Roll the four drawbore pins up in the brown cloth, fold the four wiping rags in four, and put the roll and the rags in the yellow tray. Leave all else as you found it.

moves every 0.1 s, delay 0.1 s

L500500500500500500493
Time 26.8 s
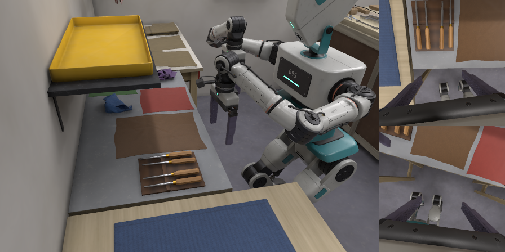C534 R546649548500600500467500594128e533615614 L530657471500600500466500594128e584621431

L503500496500500501500
L508501490499500502479e511495486
L514503483499500503500e520489477
L520503478499500504487e528488471
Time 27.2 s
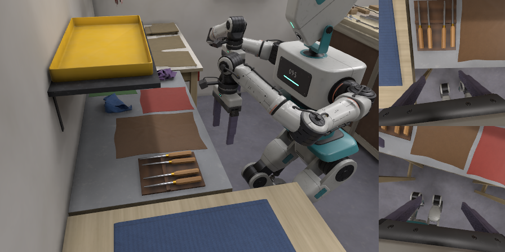C534 R546649548500600500467500594128e533615614 L531658469498600499466500594107e587621428

L523504475499500504500e533488470
L523503475499500504486e536486472
L523504475499500504500e536491475
L523503474499500504487e534500478
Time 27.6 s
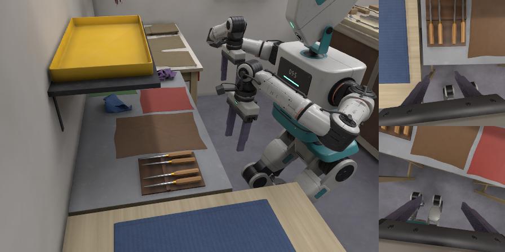C534 R546649548500600500467500594128e533615614 L542659458491600497466500594080e601615415

L523503474498500504500e534504480
L522504475498500504487
L522504475498500504500
L523504474499500503486
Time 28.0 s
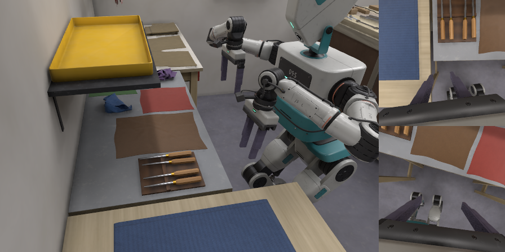C534 R546649548500600500467500594128e533615614 L551661448484599495467500594054e616616406

L523503474499500504500
L522503474498500504494
L519503478498500503500
L514502484499500502500
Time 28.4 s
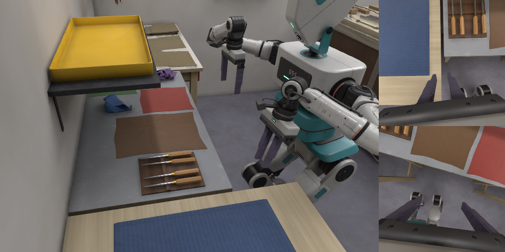C534 R546649548500600500467500594128e533615614 L562662435477597492467500594034e634620400

L508501491
hold
L500501500500500500500
hold
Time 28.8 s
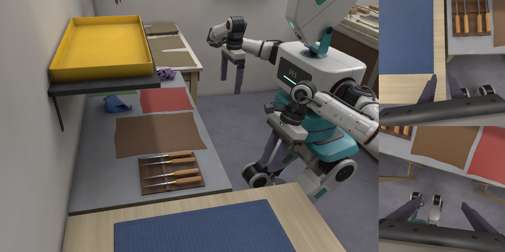C534 R546649548500600500467500594128e533615614 L565663432476597492467500594034e641621399

hold
B500500497
B500500491
B500500481
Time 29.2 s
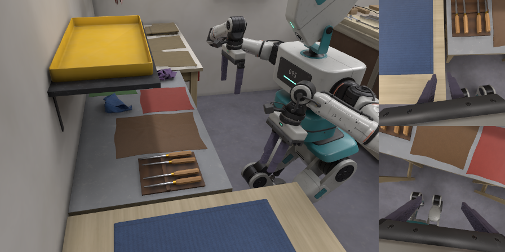C534 R546649549500600500467500594128e534615615 L564663433476597492467500595034e641621399

B500500471
R500500501 B500500462
B500500454
B500500447
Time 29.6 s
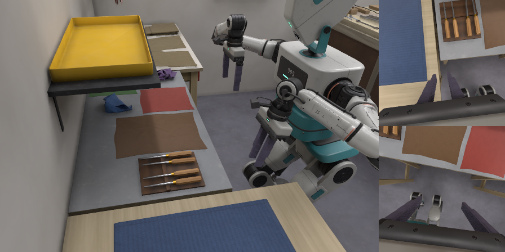C534 R547649558500600500477500597128e540615623 L554663440475597494477500597034e630621400

L499500501 B500500440
B500500434
B500500429
R500500501 B500500425
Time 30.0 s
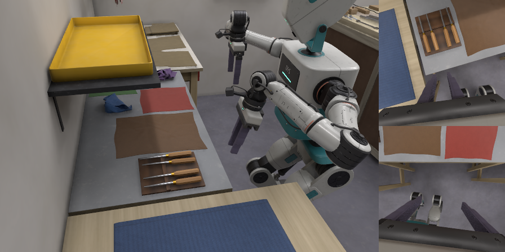C534 R553649575500600500495500600128e557615639 L537663458474597499495500600034e604621404

B500500422
B500500420
B500500420
B500500420
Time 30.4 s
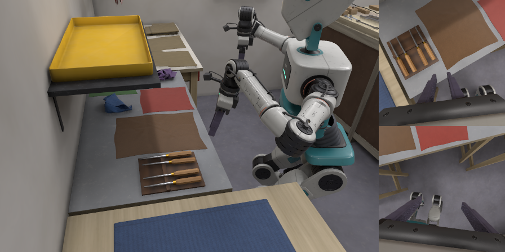C534 R564649594500600500519500598128e584615656 L521663485475597505519500598034e574621415

B500500422
B500500425
B500500430
B500500435
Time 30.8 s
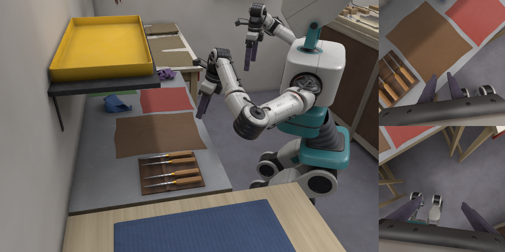C534 R580649610500600500542500591128e613615665 L512663514477597511542500591034e547621434

B500500441
B500500447
R500500499 B500500455
B500500464
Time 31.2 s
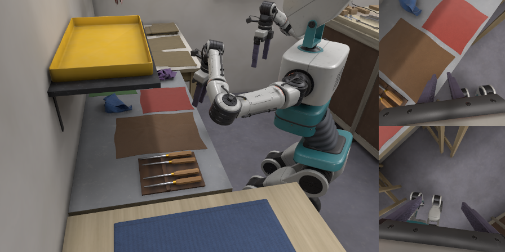C534 R593649619500600500557500582128e637615668 L510663536479597515557500582034e529621453

L500500499 B500500473
R499500500 B500500482
B500500491
L500500499 B505500498
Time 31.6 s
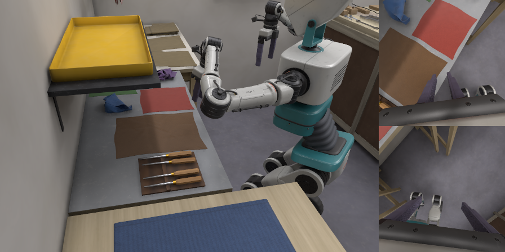C534 R599649622500600500563500578128e649615667 L510663545480597516563500578034e522621463

B515500500
B529500500
B541500500
B551500501
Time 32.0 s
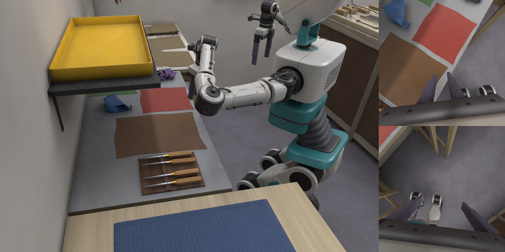C534 R595649626500600500563500578128e644615671 L505663549480597517563500578034e517621467

B558500501
B561500501
B561500501
B557500501
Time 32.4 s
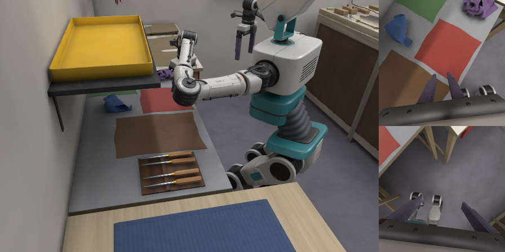C534 R572649644500600500563500578128e625615687 L483663567480597516563500578034e498621482

B551500500
B542500500
B531500500
B518500501
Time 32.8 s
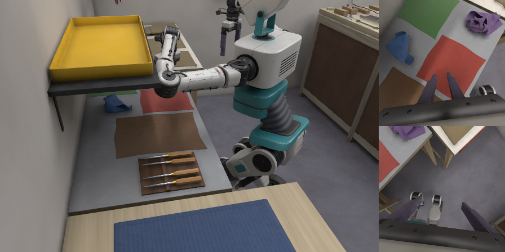C534 R556649657500600500563500578128e607615701 L467663580480597516563500578034e481621496

B506500502
B499500507
B498500517
B500500528
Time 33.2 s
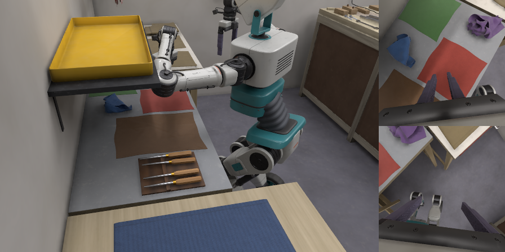C534 R553649658500600500561500579128e602615704 L465663579480597516562500579034e478621498

R499500499 L499500499 B501500538
R499500499 B501500547
B500500555
L500500499 B500500562
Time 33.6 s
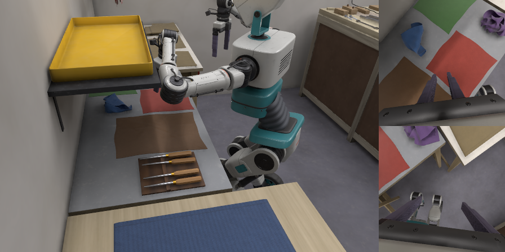C534 R544649653500600500553500585128e587615704 L465663566478597514553500585034e487621485

B500500568
B500500572
B500500576
B500500578
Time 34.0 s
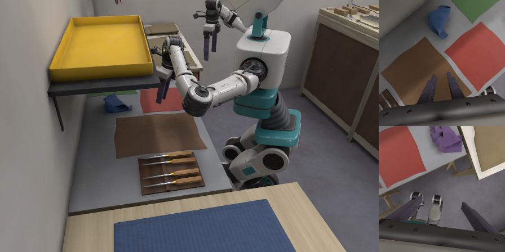C534 R529649641500600500535500594128e561615700 L469663540476597509535500594034e508621465

B500500579
B500500578
B500500576
B500500572
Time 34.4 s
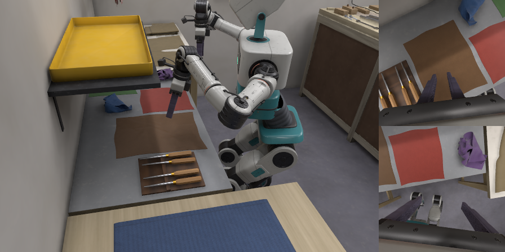C534 R513649622500600500508500600128e532615689 L483663508474597503508500600034e536621448

B500500567
B500500562
B500500555
B500500546
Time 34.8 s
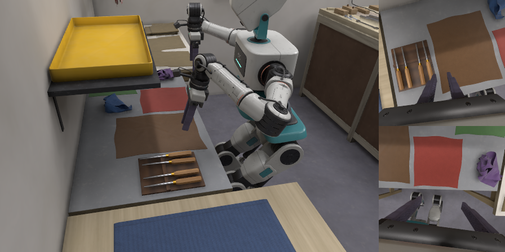C534 R505649604500600500488500599128e510615673 L499663487474597497488500599034e564621439

B500500537
B500500528
L499500501 B500500518
R500500501 B500500508
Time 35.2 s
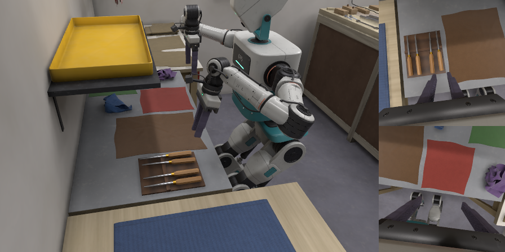C534 R503649595500600500478500597128e498615663 L508663477475597495478499598034e580621436

hold
hold
hold
hold
L491505495500500499509
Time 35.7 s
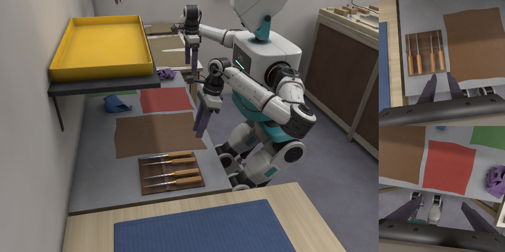C534 R502649595500600500477500597128e497615662 L509663477475597494477500597034e581621436

L480511490500500498524
L473518487501501497500
L469520486501501497539
L472522487500500497500
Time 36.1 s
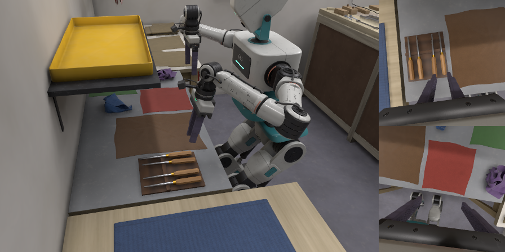C534 R502649595500600500477500597128e497615662 L501667473478597495478500598035e577622437

L478522490500501497519
L485522494500501498500
L491522497500500499500
L493521498
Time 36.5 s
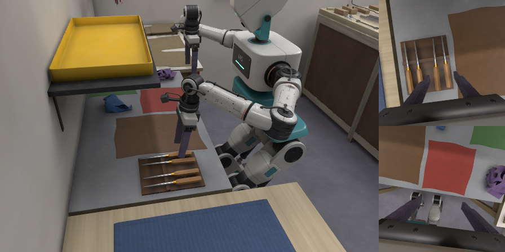C534 R502649595500600500477500597128e497615662 L492676469483598496479500598076e569625439

L495520499
L497516499
L499511499
L500506500
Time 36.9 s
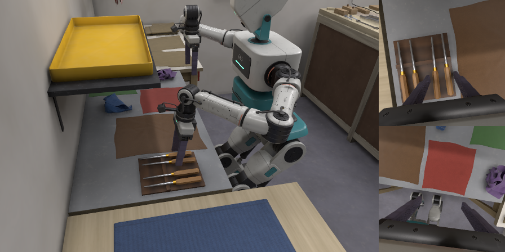C534 R502649595500600500477500597128e497615662 L489685469483599496479500598076e568628440

hold
L500500500
hold
L500499500500500500492
hold
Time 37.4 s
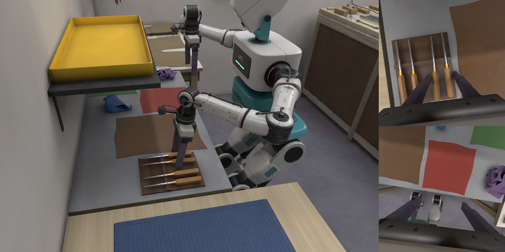C534 R502649595500600500477500597128e497615662 L489687468483598496479500598076e569629440

L500500500
hold
L500500500500500500492
hold
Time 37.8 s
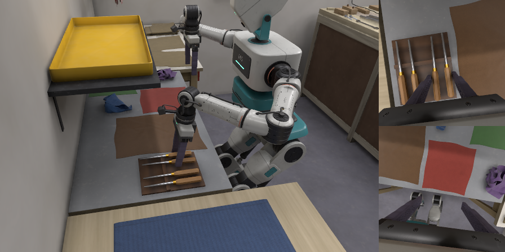C534 R502649595500600500477500597128e497615662 L489687468483598496479500598068e569629440

L500500500500500500492
hold
L500500500500500500492
hold
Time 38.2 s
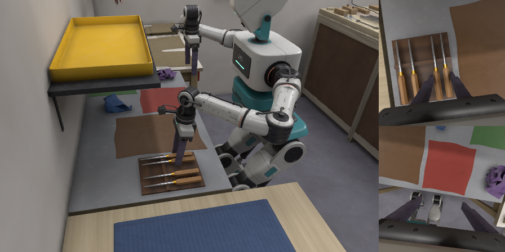C534 R502649595500600500477500597128e497615662 L489687468483598496479500598052e569629440

L500500500500500500493
hold
L500501500500500500491
hold
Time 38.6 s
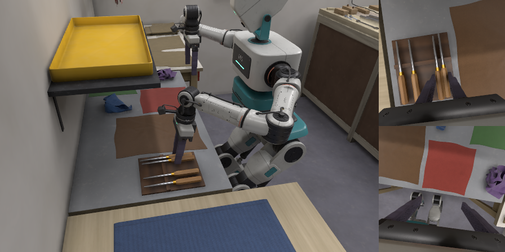C534 R502649595500600500477500597128e497615662 L489687468483598496479500598038e569629440

hold
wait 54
L501494500
L501487501e501492499
L501481502
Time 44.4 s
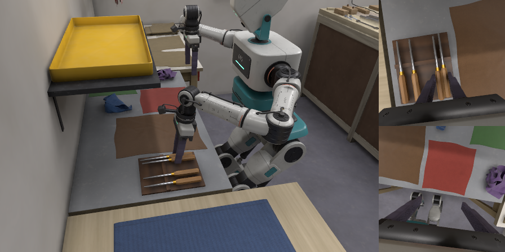C534 R502649595500600500477500597128e497615662 L490686469483598496479500598038e569629440

L502480504500501500500
L501485505500506500500
L501491506500511501500
L500494509499515501500
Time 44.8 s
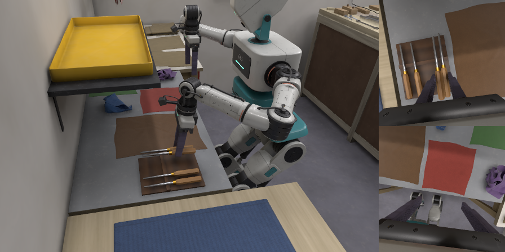C534 R502649595500600500477500597128e497615662 L490679470483598497485500599038e568625440

L499495511499517501500
L498495513499517501500
L499496515499517502500
L499497517499517502500
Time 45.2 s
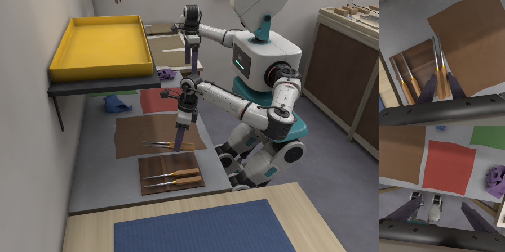C534 R502649595500600500477500597128e497615662 L490677475481598500510502600038e568625440

L498497517500517501500
L497498518500517501500
L497498518499516501500
L498498519499517501500
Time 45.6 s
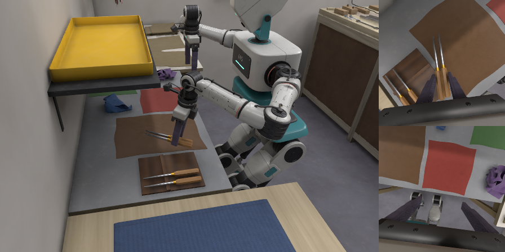C534 R502649595500600500477500597128e497615662 L489676483479598505535503594038e566626441

L497498519499517501500
L497499517499517501500e493498504
L497500517499517501500e492497504
L496500517499516501500
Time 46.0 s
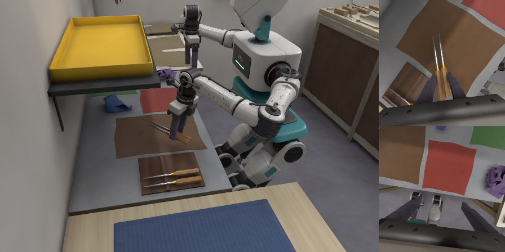C534 R502649595500600500477500597128e497615662 L488675490480598508556505583038e562625443

L496501518499516501500
L495502520499517501500
L495503521499517501500
L494504520498517500500
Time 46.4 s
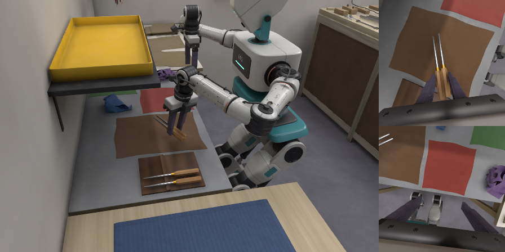C534 R502649595500600500477500597128e497615661 L486676499481598512577507563038e557625445

L494505519498517500500
L494506518499517501500
L495507515499516501500
L496507512498516501500
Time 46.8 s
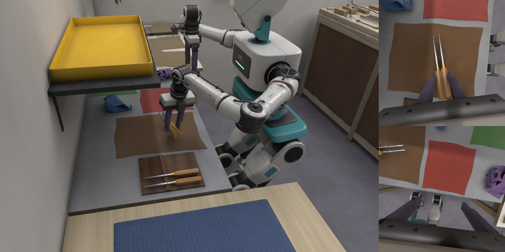C534 R502649595500600500477500597128e497615661 L483679507484598514591509541038e550627449

L497507508498516501500
L498508504499511501500
L499509501500506500500
L499511500e500500500
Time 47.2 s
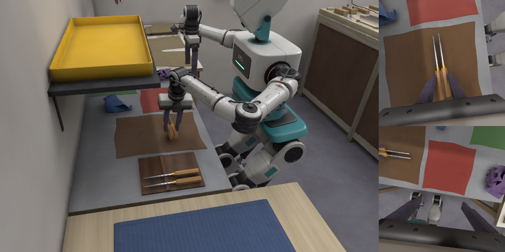C534 R502649595500600500477500597128e497615661 L482682510486598514597511523038e547628452

L499513500e500502500
L499510500
L500508499
hold
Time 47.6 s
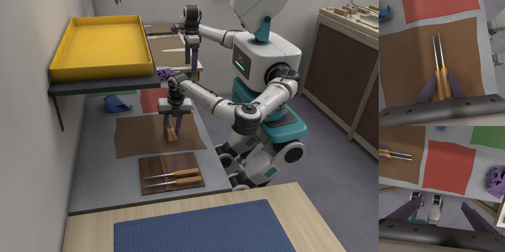C534 R502649595500600500477500597128e497616661 L481687511486598515597510521038e547630452

L500501500
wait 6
L500499500500500500509
hold
L500500500500500500510
L500500500500500500505
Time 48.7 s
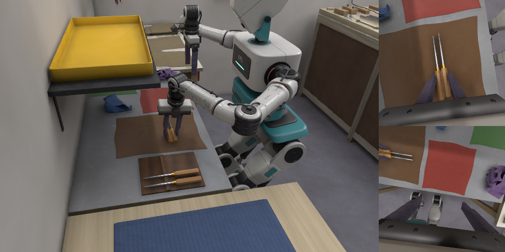C534 R502649595500600500477500597128e497615661 L481688510487598515597510521038e547630452

hold
hold
hold
hold
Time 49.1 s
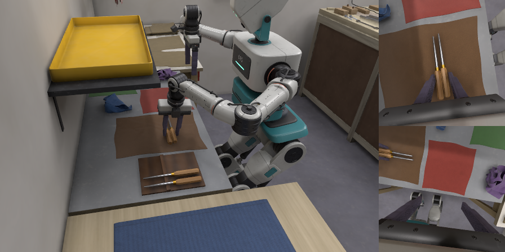C534 R502649595500600500477500597128e497615661 L481688510487598515597510521043e547630452

L500500500500500500507
hold
hold
hold
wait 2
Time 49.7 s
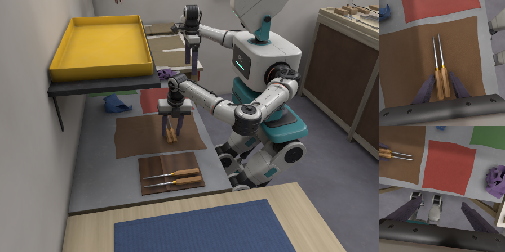C534 R502649595500600500477500597128e497615661 L481688510487598515597510521050e547630452

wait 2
L501493500
L501486499500500500503
L502480498
L502479497500499500504
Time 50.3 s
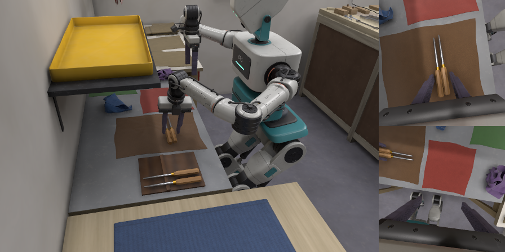C534 R502649595500600500477500597128e497615661 L482684510486598515597510521050e547629452

L503483495501494500500
L503490492501489500500
L504494489501486499500
L505494486501484499504
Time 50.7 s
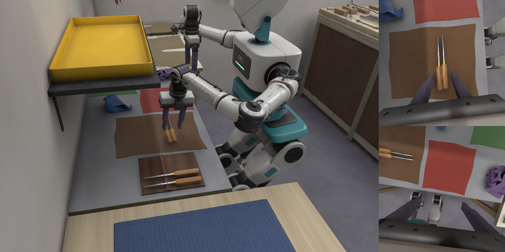C534 R502649595500600500477500597128e497615661 L483677507485598514594510532054e549626450

L506495481502483499500
L507496478502483499500
L507497476501484499500e518496489
L507497475501484499504
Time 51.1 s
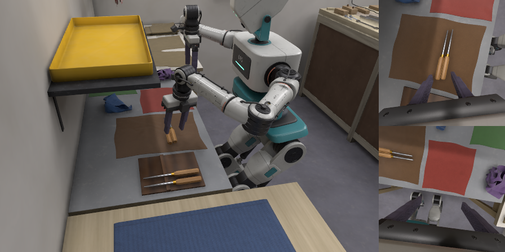C534 R502649595500600500477500597128e497615661 L486675499483598512583508556058e555626446

L508497473501483499500
L508498472501483499500
L507498472502483499500
L507499472502483499504
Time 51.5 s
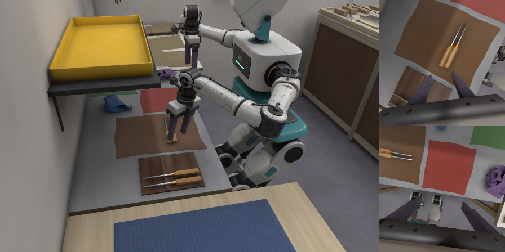C534 R502649595500600500477500597128e497615662 L489674487481598510566506575062e563625442

L506499473501483499500
L506500473501484499500
L506501471501484499500
L506501468500483499504
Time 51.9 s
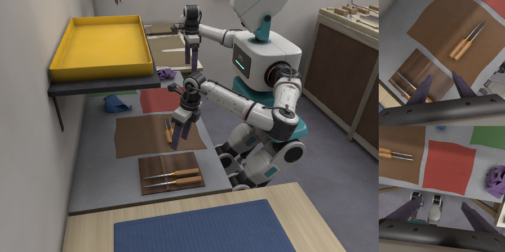C534 R502649595500600500477500597128e497615662 L492674475480598507545503589066e571625439

L506501466500483499500
L507501465500483499500
L507502465501483499500e514498498
L506503466501483499504e512497498
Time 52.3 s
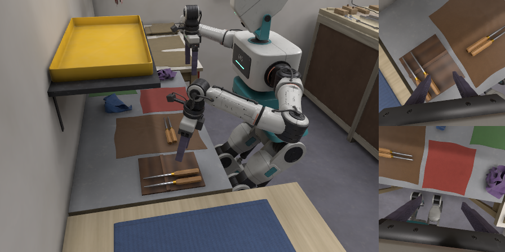C534 R502649595500600500477500597128e497615662 L495674460480598503520502598070e578626437

L505503468500483499500
L504503472500483499500
L503504478500484499500
L502505484500484499500
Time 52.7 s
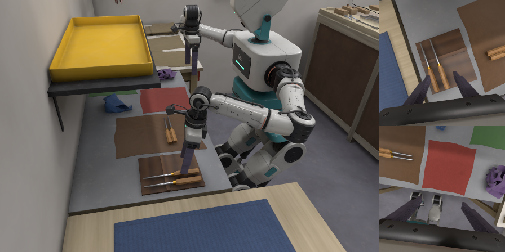C534 R502649595500600500477500597128e497615662 L497676447481598499494500600074e582625436

L500507490500488499500
L498510495500493499503
L497516499
L496521500500499500500
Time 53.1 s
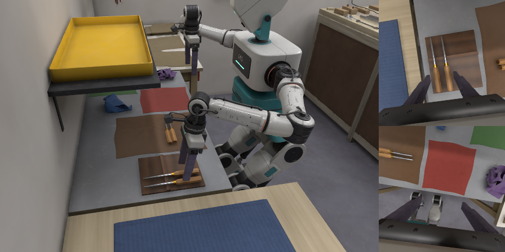C534 R502649595500600500477500597128e497615662 L497680443483599496479500598075e582626436

L496519499
L497514499
L499507500
hold
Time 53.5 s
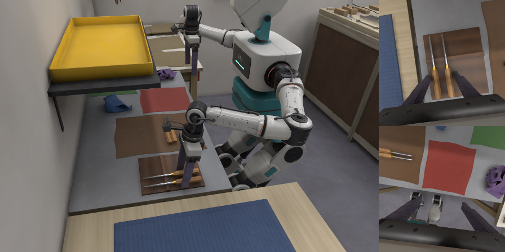C534 R502649595500600500477500597128e497615662 L495687443483599496478500598077e581628436

hold
hold
L499500500500500500491
hold
hold
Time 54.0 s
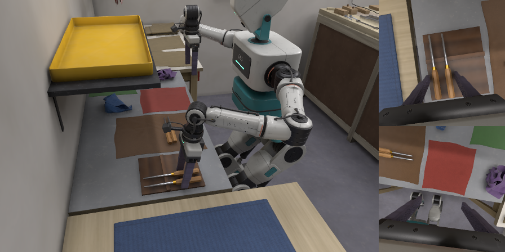C534 R502649595500600500477500597128e497615662 L495687443483598496479500598077e581628436

hold
L500500500500500500492
hold
hold
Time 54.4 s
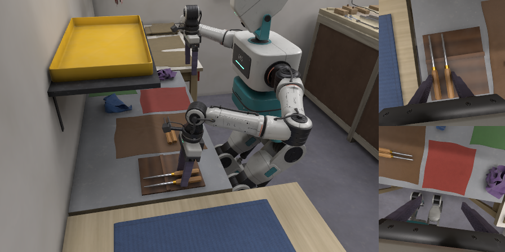C534 R502649595500600500477500597128e497615662 L495687443483598496479500598060e581628436

hold
L500500500500500500492
hold
hold
